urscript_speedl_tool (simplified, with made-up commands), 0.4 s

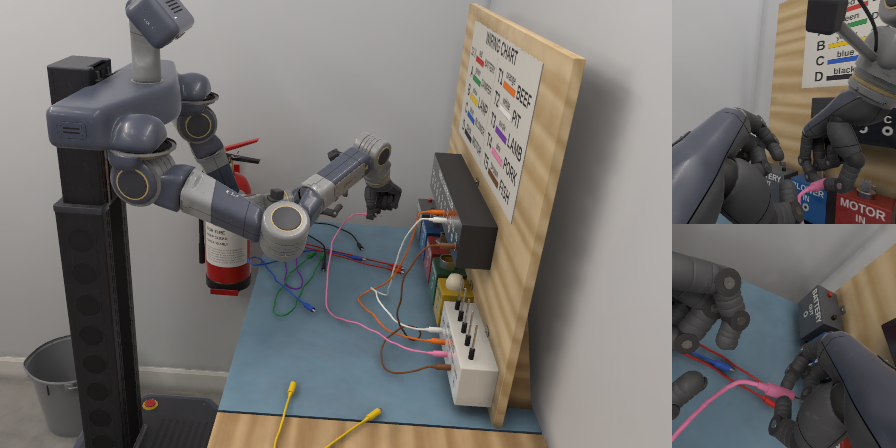R 138 627 1423, -1 100 -3, 42 3 91, 0, tips 17 36 105, 19 57 107, 7 45 63, -10 43 56, -22 42 51. L 65 592 1437, 93 37 -4, -30 69 -66, 11, tips 17 -28 106, 18 -65 108, 6 -43 74, -10 -40 66, -22 -39 59. Base. Camera 786, 3 41 91, 100 -7 0

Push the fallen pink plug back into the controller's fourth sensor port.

right: speedl(in_tool([0.001, 0.002, 0.000, 0.00, 0.00, 0.00]), a=5)
right: rq_move(254)
right: set_thumb([0.000, 0.000, 0.000])
right: set_index([0.000, 0.000, 0.000])
right: set_middle([0.000, 0.000, 0.000])
right: set_ring([0.000, 0.000, 0.000])
right: set_little([0.000, 0.000, 0.000])
left: speedl(in_tool([-0.002, -0.001, 0.000, 0.00, 0.00, -0.01]), a=5)
left: rq_move(226)
left: set_thumb([0.000, 0.000, 0.000])
left: set_index([0.000, 0.000, 0.000])
left: set_middle([0.000, 0.000, 0.000])
left: set_ring([0.000, 0.000, 0.000])
left: set_little([0.000, 0.000, 0.000])
set_base([0.000, -0.137, 0.001])
